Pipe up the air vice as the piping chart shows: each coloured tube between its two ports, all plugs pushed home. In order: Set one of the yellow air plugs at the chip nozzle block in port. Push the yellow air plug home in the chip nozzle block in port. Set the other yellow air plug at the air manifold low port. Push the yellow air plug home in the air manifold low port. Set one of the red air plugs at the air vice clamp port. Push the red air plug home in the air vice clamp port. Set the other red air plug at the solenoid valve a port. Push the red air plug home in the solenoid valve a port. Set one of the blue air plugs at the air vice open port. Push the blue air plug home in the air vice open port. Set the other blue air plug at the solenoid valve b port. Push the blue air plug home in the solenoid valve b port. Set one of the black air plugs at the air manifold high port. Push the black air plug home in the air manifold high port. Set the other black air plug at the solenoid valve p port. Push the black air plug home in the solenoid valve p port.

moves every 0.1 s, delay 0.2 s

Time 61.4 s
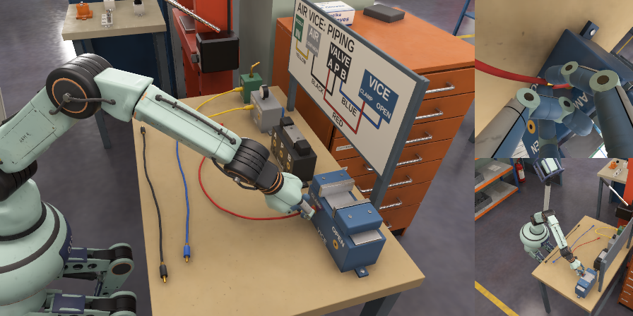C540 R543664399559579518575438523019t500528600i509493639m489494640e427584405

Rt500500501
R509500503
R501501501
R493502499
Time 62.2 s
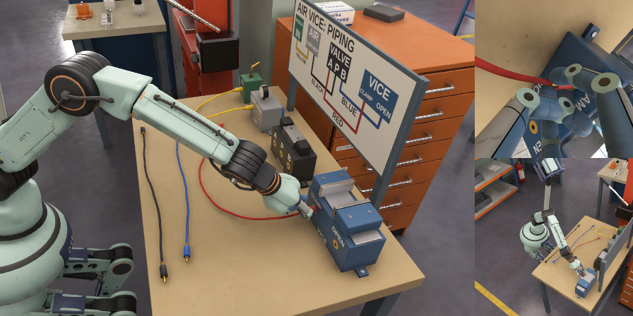C540 R541664398559578518575438523016t500528600i509500642m489501642e426582405

Ri487493491m514495491
hold
Rt500500501i505503499m495504499
Ri507504499m493504499
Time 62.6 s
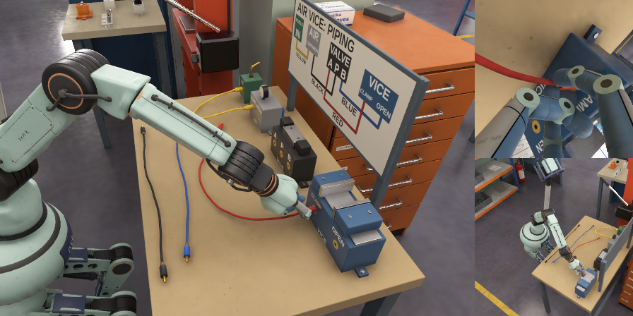C540 R540665398560578518575438523016t500528599i509503643m489503643e425581405

R498500499t500500502i507504499m493504499
Rt500500502i507505499m492505499
Ri509507503m492506503
Ri507505504m495505504
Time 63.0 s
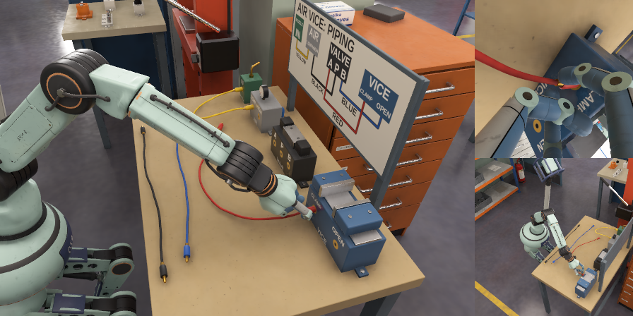C540 R539665398560578518575438523025t500528601i515506642m483507642e424581405

Rt500500498i503503504m499502504
Ri501501502m501501502
Ri499500501m501500501
Ri500500501
hold
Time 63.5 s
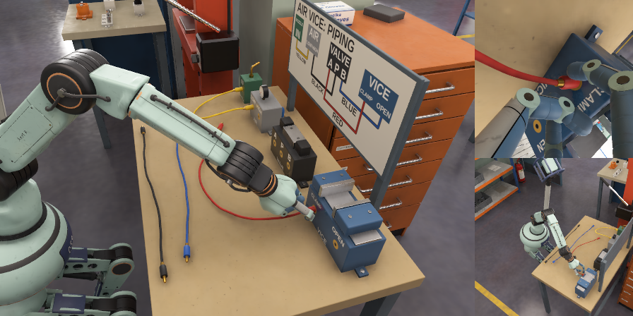C540 R539665398559578518575438523036t500528600i522512646m478512646e425581405

Rt500500501
hold
R499499501t500500502
R495491504
R490483510500499500500
R483480521500495500500
R477481532500491500500
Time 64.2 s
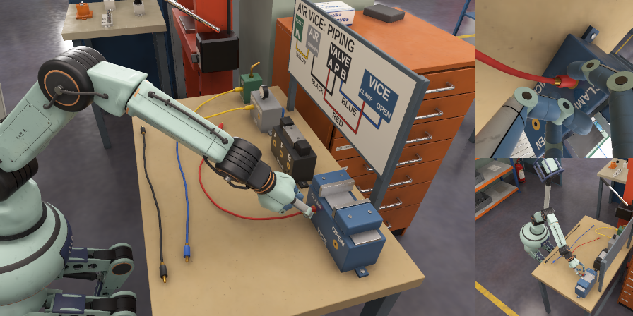C540 R538662399559578518575438523036t500528602i522512646m478512646e423580406

R473483541500488500500
R472487546500486501500
R472490549500485501500
R472492550501484501500
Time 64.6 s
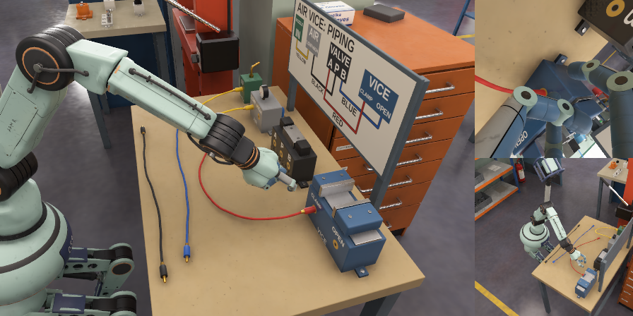C540 R527654414557578526570437534036t500528602i522512646m478512646e414572411

R472495550501483501500
R473497551500483501500
R473498551500483501500
R473500552500482501500
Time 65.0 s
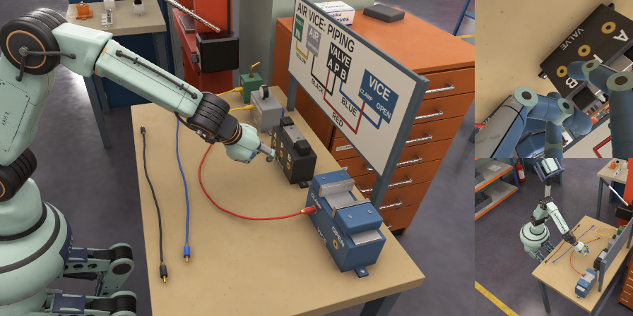C540 R515651437548579539561438550036t500528602i522512646m478512646e406566416

R474501551500482501500
R474503552500483501500
R475505552500483501500
R476507551501483501500
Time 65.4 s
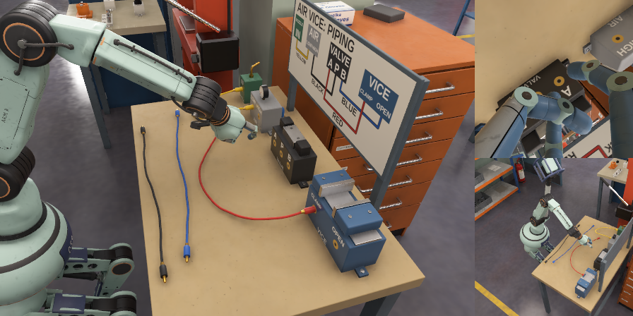C540 R502651460536579549546439565036t500528602i522512646m478512646e402564420

R476511551501484500500
R477514550500486500500
R481516544500488501500
R485519535500489500500
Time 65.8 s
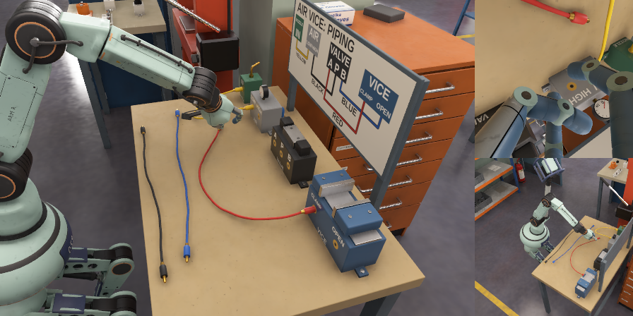C540 R492655480524579556531439573036t500528602i522512646m478512646e403565425

R491520524501492500500
R496518513501495500500
R499510506
hold
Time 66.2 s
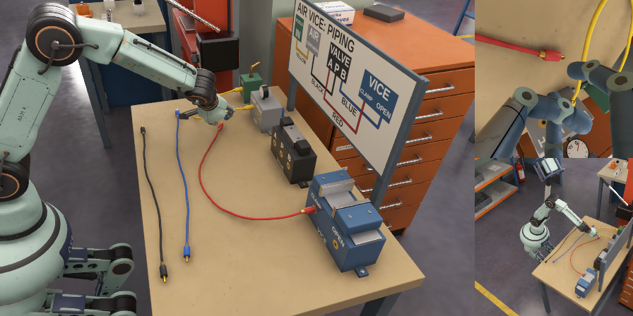C540 R485664497514580559519440577036t500528602i522512646m478512646e407568431

hold
hold
R500507503
R500514505
R501518505
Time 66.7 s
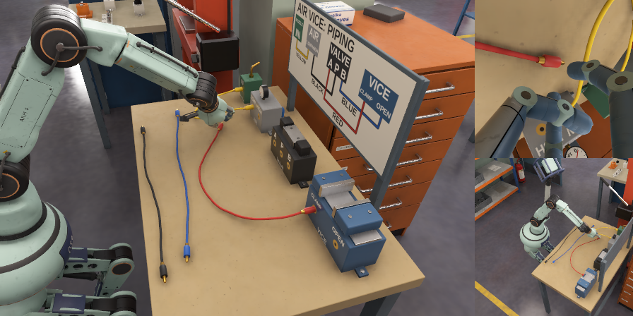C540 R485665498514579559518439577036t500528602i522512646m478512646e408570432

R501518503
R500514502
R499511501
R500505500
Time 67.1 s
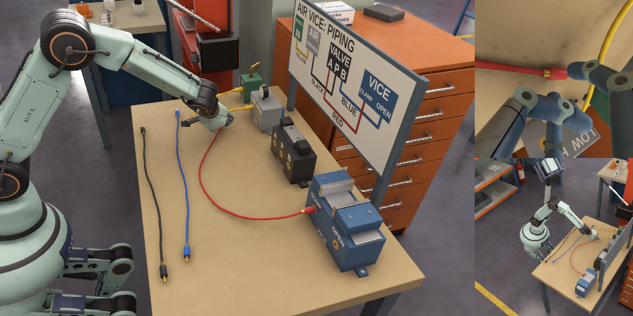C540 R485672500514579559518439577036t500528602i522512646m478512646e412572434

R500502500
hold
hold
Ri492496500m508496501
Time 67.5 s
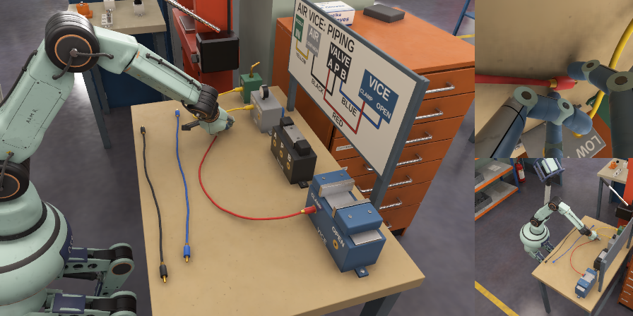C540 R485675500514579559518439577036t500528602i522512646m478512646e413574434

Ri486493495m513493495
Ri486492494m514492494
Ri486492493m515492492
Ri485493491m515493491
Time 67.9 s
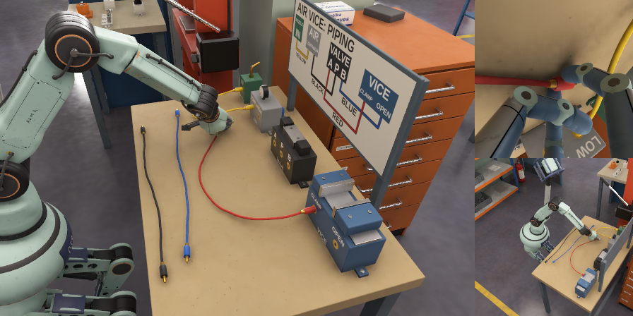C540 R485675500514579559518439577027t500528602i516509646m484509646e413574434

Ri484494491m516495491
Ri485496491
hold
Rm515498492
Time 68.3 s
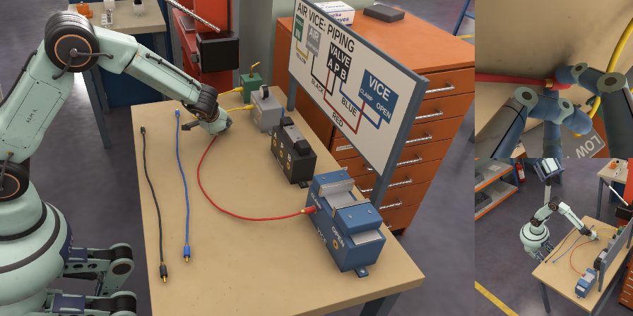C540 R485675500514579559518439577021t500528602i513504643m487504643e413574434

Rt500500498
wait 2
R501489497500502500500
R503478492499506500500
R507471482499513500500
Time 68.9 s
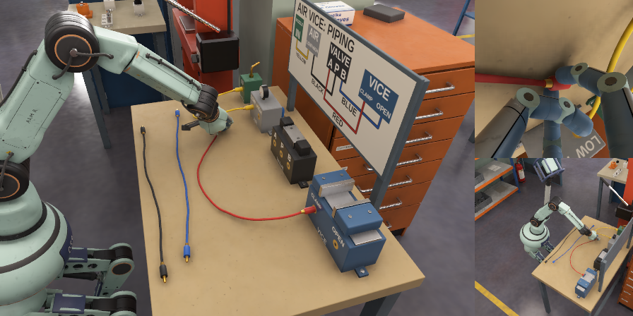C540 R485675500514579559518439577021t500528600i513503643m487504643e413574434

R512471473499519501500
R517474466499524501500
R519480464499526500500
R521485463499526500500
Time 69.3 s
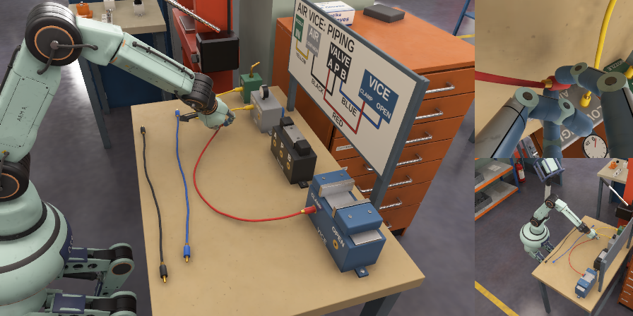C540 R489664492524580555532440573021t500528600i513503642m487504643e406567430

R523489464499527500500
R526493465499527500500
R529494466499526500500
R532497471499525500500
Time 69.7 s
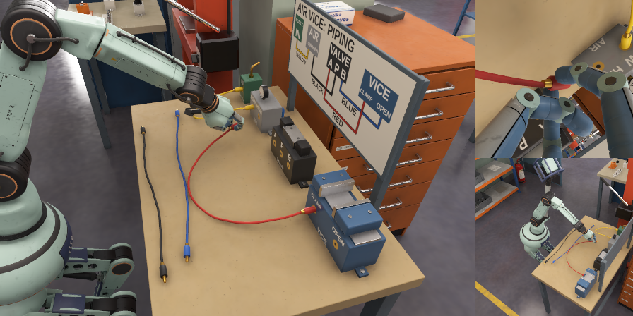C540 R498657476543581541559441555020t500528600i513503642m487504643e400563426

R534500477499522500500
R530503487499516500500
R523504496499511500500
R512502500499506500500
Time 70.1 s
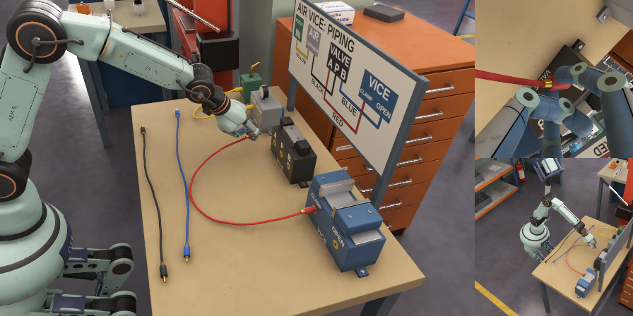C540 R510655464553581525574441533021t500528600i513503642m487504643e404565426

R504501500
hold
hold
hold
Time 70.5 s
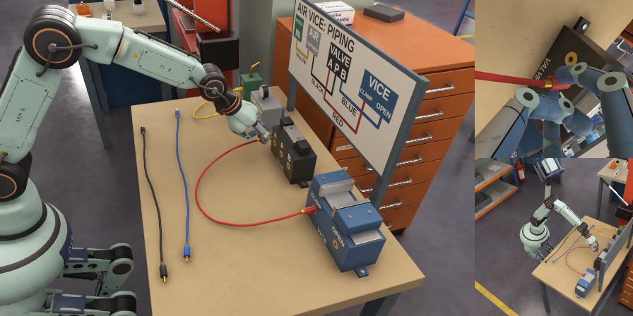C540 R518656461556581517578442523020t500528600i513503642m487504643e408569428

hold
R500501500
R499506502500500499500
R499511505500501499500
R500515507501501499500
R502516508501501498500
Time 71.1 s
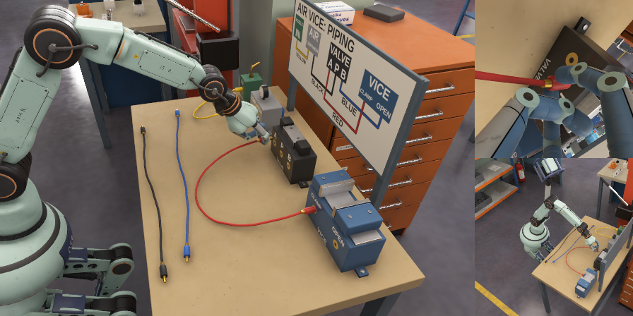C540 R519656461556581517578442523020t500528600i513503642m487504643e408569428

R504512507
R504508505500500499500
R503504502
hold
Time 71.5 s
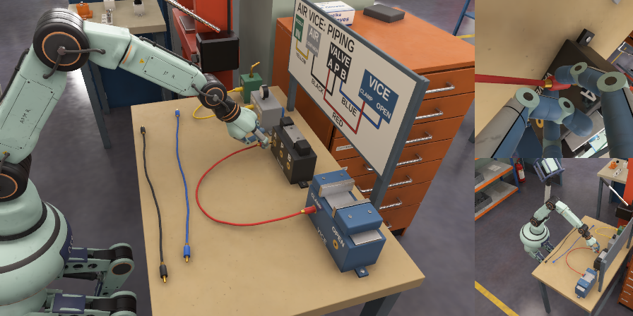C540 R519663465558580516577440521020t500528600i513503642m487504643e411571430

hold
hold
hold
R500500500500501499500
R501500500
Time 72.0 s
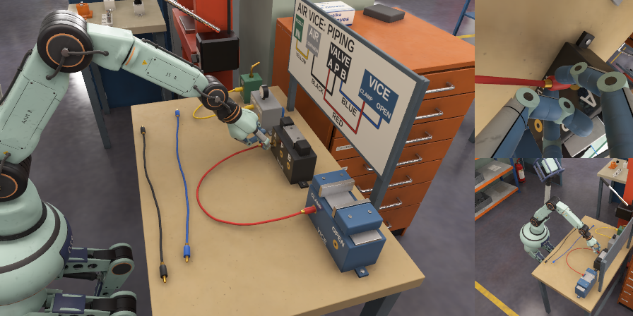C540 R520664465558579516577439521020t500528600i513503642m487504643e412572430

R503499500
R505499501
R507500502
R508500502
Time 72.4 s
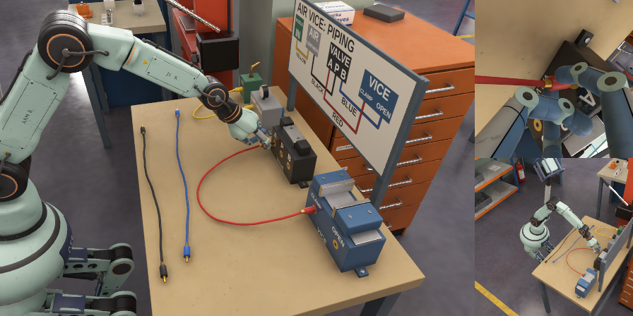C540 R521664465559579516576439521020t500528600i513503642m487504643e412572430

R508499502
R508499502
hold
hold
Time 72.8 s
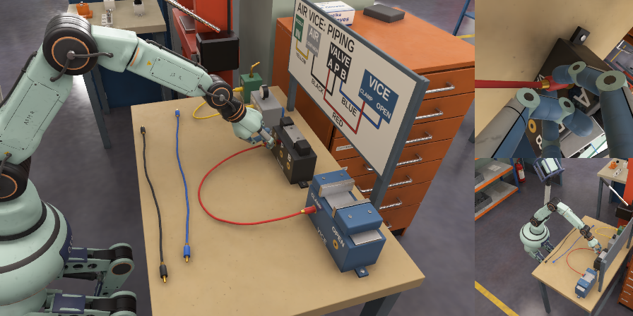C540 R524664466559579516576439521020t500528600i512500641m487501642e414574431

R501500500
R499501500
R499501500
hold
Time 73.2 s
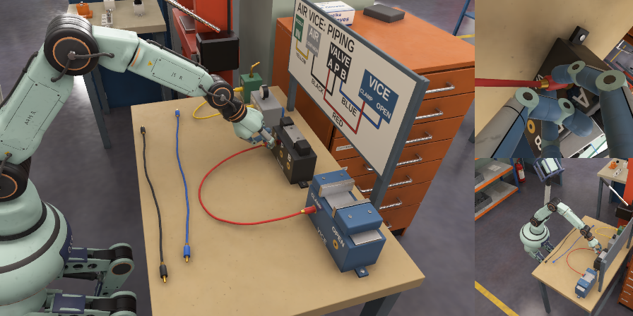C540 R524664466559579516576439521020t500528600i513499641m487501642e414574431

R500500500
hold
Rt500500499i504503499m496503499
Ri507505499m493504499
Rm493505499
Ri507505498m493505498
